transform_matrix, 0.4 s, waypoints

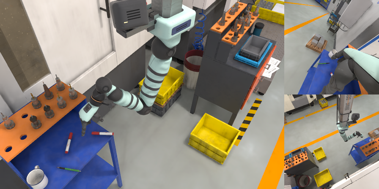R 416 -57 263, 0 0 -100, 100 0 0, 72, tips 15 -12 123, 26 105 125, 5 44 74, -11 40 66, -27 38 59. Base. Camera 656 630 1241, -43 -52 -74, -76 65 -1
matrix: 0.000 1.000 0.000 0.416 1.000 0.000 0.000 -0.057 0.000 0.000 -1.000 0.263; gripper: 0.072; thumb: 0.015 -0.012 0.123; index: 0.026 0.105 0.125; middle: 0.005 0.044 0.074; ring: -0.011 0.040 0.066; little: -0.027 0.038 0.059
base: 0.000 0.000 0.000

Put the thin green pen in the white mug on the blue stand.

matrix: 0.000 1.000 0.000 0.415 1.000 0.000 0.000 -0.056 0.000 0.000 -1.000 0.191; gripper: 0.071; index: 0.026 0.104 0.124; little: -0.027 0.038 0.060
